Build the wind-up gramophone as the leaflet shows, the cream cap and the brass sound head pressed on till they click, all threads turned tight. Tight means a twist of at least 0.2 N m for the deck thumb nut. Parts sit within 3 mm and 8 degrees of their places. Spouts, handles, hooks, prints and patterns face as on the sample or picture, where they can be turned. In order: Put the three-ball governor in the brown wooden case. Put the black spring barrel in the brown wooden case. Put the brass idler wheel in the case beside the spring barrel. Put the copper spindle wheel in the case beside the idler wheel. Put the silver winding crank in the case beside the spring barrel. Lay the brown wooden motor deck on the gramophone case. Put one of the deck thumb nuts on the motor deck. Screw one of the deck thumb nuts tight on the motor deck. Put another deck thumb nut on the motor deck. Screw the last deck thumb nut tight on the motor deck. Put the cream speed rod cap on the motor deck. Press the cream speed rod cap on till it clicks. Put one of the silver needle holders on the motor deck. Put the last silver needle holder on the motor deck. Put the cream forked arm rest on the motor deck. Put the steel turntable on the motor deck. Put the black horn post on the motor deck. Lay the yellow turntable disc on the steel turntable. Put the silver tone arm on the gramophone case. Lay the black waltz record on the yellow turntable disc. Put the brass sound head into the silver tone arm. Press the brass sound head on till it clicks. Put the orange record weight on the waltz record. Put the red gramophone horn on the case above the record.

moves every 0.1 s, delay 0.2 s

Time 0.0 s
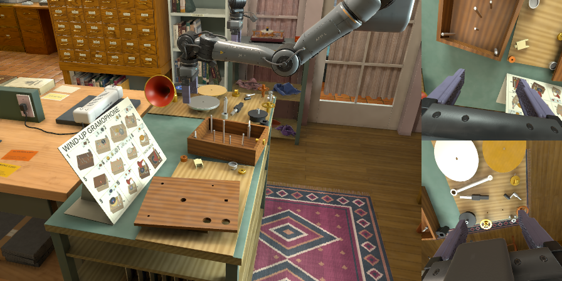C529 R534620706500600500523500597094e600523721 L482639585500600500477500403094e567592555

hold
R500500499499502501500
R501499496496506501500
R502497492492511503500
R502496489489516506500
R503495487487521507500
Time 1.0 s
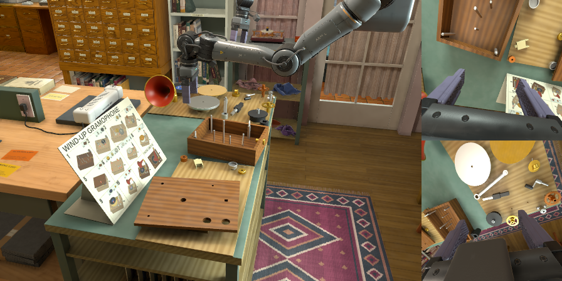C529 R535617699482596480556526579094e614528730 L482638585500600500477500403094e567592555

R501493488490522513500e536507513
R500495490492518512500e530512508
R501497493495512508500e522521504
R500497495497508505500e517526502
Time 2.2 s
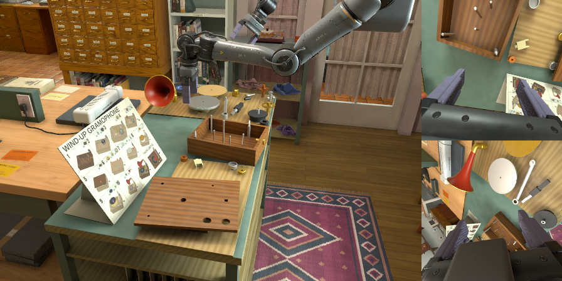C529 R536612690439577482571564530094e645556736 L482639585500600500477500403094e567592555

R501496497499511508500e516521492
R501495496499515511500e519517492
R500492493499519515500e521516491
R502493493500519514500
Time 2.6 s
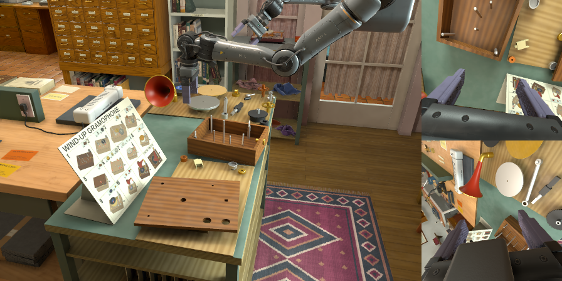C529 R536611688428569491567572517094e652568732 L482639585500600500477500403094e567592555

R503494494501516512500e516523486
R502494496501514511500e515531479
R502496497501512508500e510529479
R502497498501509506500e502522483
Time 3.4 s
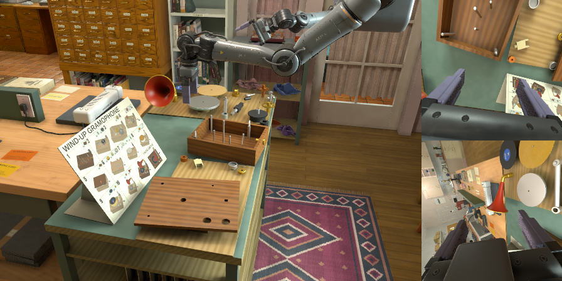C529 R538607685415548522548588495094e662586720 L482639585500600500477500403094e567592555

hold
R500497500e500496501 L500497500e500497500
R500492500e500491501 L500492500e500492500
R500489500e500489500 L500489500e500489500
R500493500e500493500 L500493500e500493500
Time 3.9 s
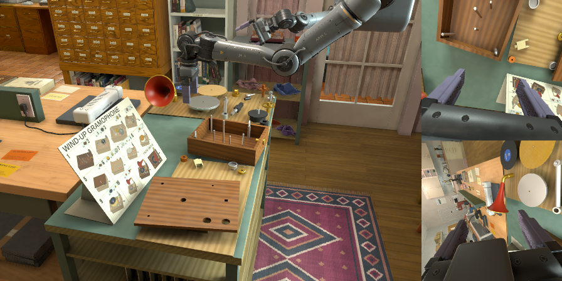C529 R538606685415547522548588495094e661586720 L482638585500600500477500403094e567591555

hold
hold
hold
hold
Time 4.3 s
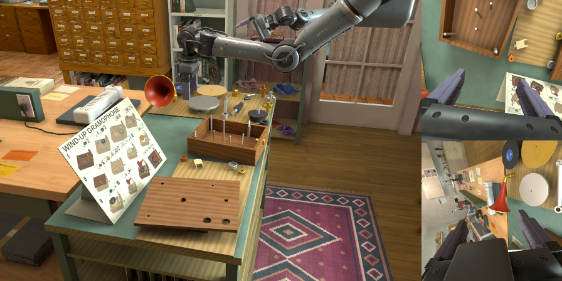C529 R538603685415547522548588495094e661582720 L482635585500600500477500403094e567588555

B501496495
B503487484
B506475469
B508463455
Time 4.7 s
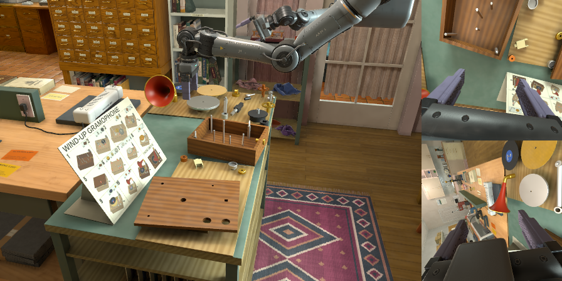C529 R539603687415547523547588495094e662582720 L482635587500600500476500403094e567588556

R500500502 B510454444
B511447436
B512442431
B512440428
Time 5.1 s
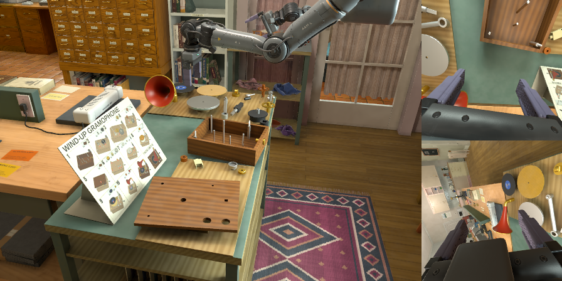C529 R555603720419547535546588488094e679583733 L484635630500600500462500408094e563588582

B511441429
B510445433
B509451441
B508460451
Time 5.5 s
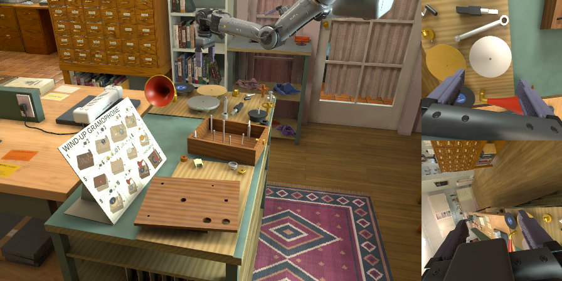C529 R587603764429547552543588478094e710583749 L498635691500600500443500418094e565588627

B507470462
B505481476
B503493490
hold
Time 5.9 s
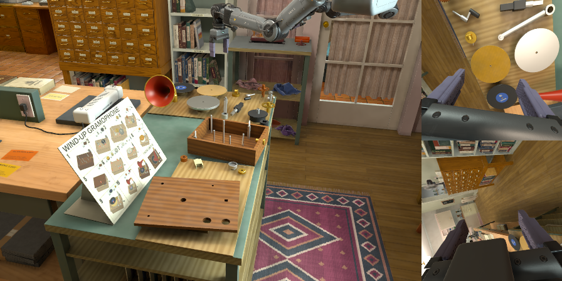C529 R613603787437547561539588473094e735582756 L515635728500600500432500427094e573588658

L498500498
hold
hold
hold
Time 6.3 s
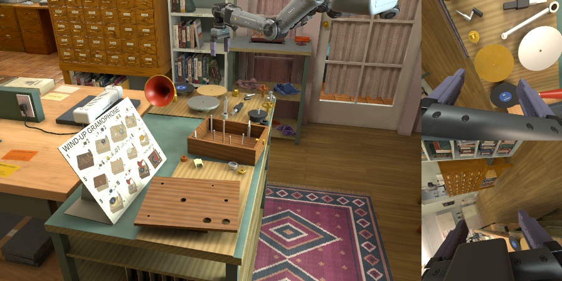C529 R613603788437547562539588472094e738583757 L515635729500600500431500427094e574588661

hold
L506503499500500500460
L512507498500501500460
L522513496500502500460
L529517495500502500500
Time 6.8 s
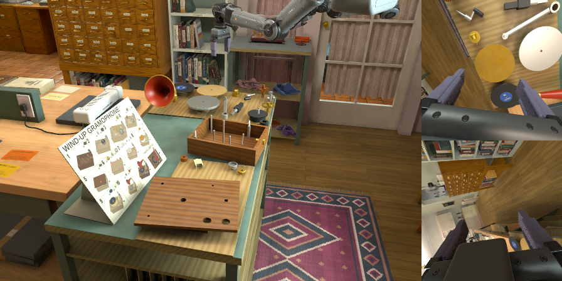C529 R613603788437547562539588472094e738583757 L516635729500600500431500427094e574589661

L535521494500502500460
L536521494500503500467
L537521494500503500500
L537521494500503500500
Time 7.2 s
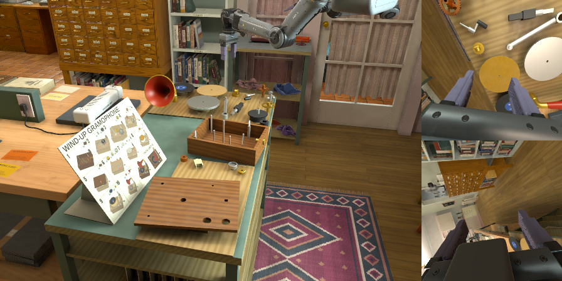C529 R614603788437547562539588472094e738583757 L528643727500600500429500429057e582597655

L537522494500503499500
L536522494500503499500
L536521494500502500500
L536521494500502500500
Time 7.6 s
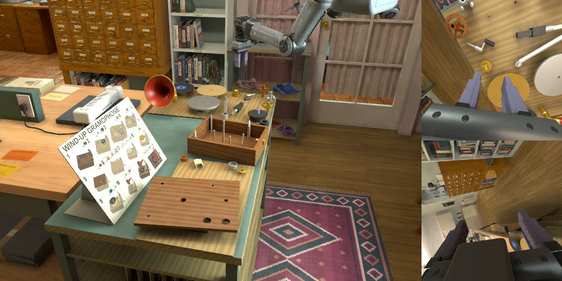C529 R614603788437547562539588472094e738583757 L544652725500600500426500433038e592604648

L536521494500503500500
L536521494500503500500
L537521493500503500500
L536521493500503500500
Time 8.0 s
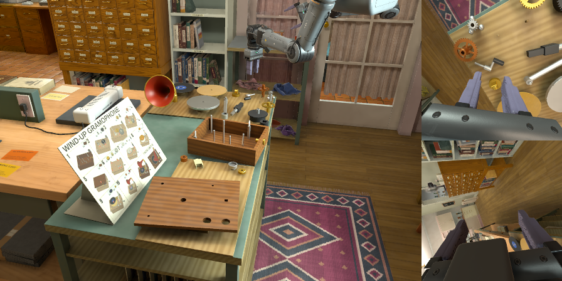C529 R614603788437547562539588472094e738583757 L560661722500600500423500436038e600609641

L535520494500502499500
L532519495500502499500
L525514496500502500500
L515509497
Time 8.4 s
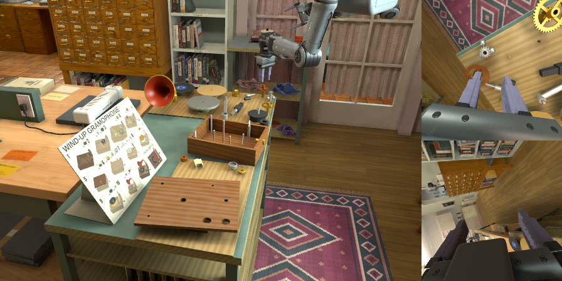C529 R614603788437547562539588472094e738583757 L576670719500600500421500439038e606611634

L507504499
hold
hold
hold
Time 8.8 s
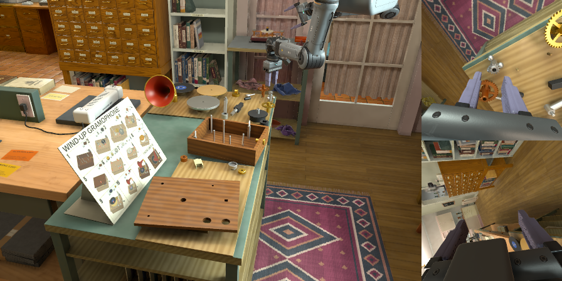C529 R614603788437547562539588472094e738583757 L584675718500600500420500440038e609612632

L500502498500498500500
L500504496500496500500
L500510495500495499500
L500515496500495499500
L501517498500496500500
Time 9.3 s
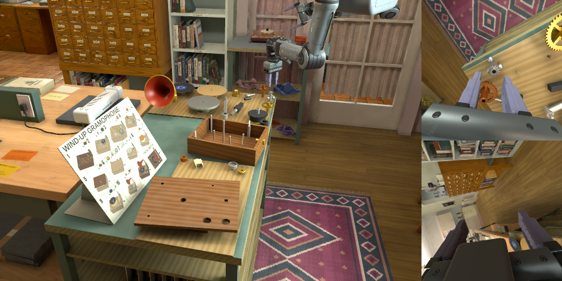C529 R614603788437547562539588472094e738583757 L584676717500600500422500438038e609612631

L501517499
L500515500
L499512500
L499508500
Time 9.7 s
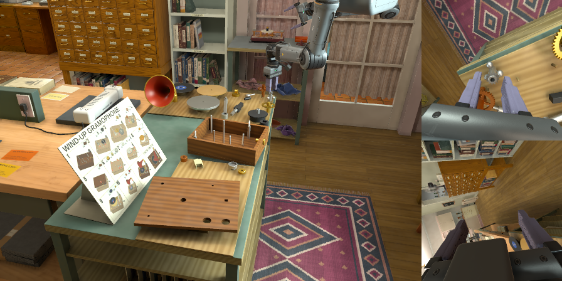C529 R614603788437547562539588472094e738583757 L584683716500600500425500434038e610612631

L500504500
L500502500
hold
L500500500
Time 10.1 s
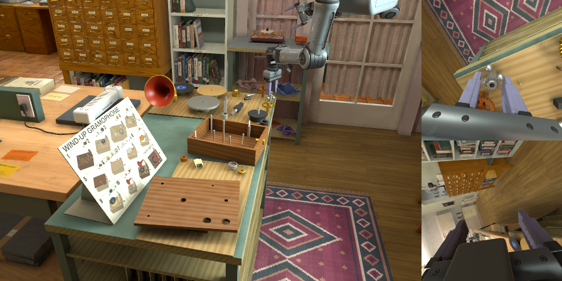C529 R614603788437547562539588472094e738583757 L584687716500600500425500434038e610612632

L500500500500500500462
hold
hold
hold
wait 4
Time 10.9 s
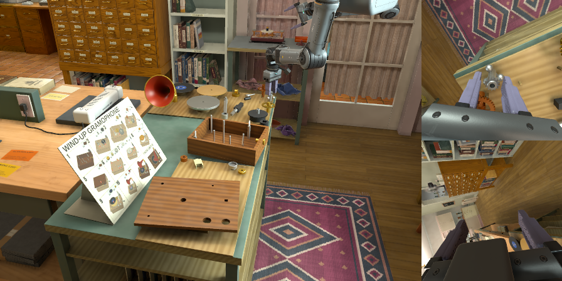C529 R614603788437547562539588472094e738583757 L584687716500600500425500434034e610612632

hold
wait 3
L500495500
L500489500
L499481499
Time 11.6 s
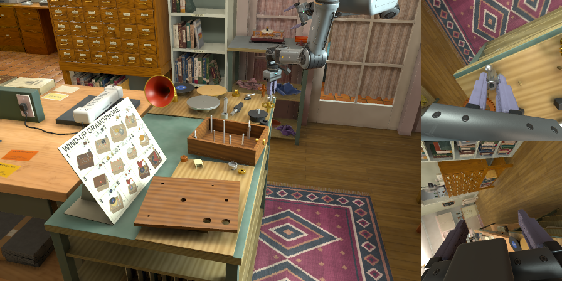C529 R614603788437547562539588472094e738583757 L584687716500600500425500434020e610612632

L498476496500501500500
L492477488500504500500
L485481478500507500500
L477487466500509500500
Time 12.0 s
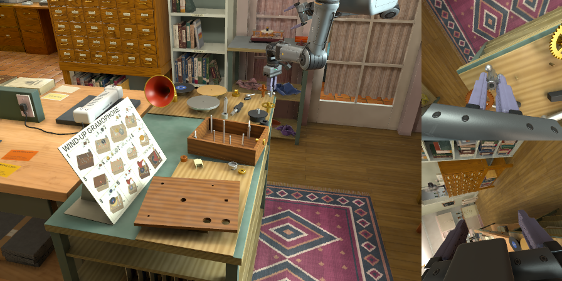C529 R614603788437547562539588472094e738583757 L583680715500600500425500434020e610613630

L472492458500511500500
L469494454499512500500
L469494455499512500500
L470495456500512500500
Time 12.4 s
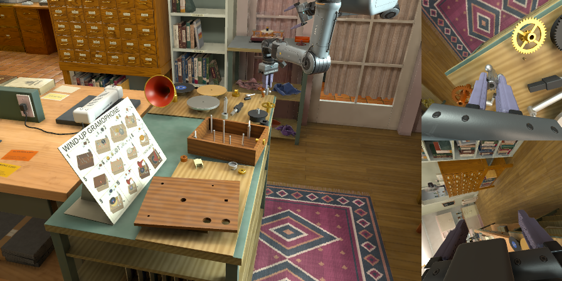C529 R614603788437547562539588472094e738583757 L574673702500600501417501445020e612614619

L470495455500513500500
L470495455500513501500
L469495455500512501500
L470495455499512500500
